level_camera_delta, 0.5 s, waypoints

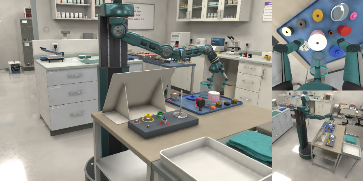R 531 383 1573, 0 100 0, -91 0 42, 86, tips 0 -51 153, 45 26 153, -44 25 153. Base. Camera 508, 0 26 97, 100 -1 0

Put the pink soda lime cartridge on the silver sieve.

R500531500500500500501i500500500m499500500 B500500500
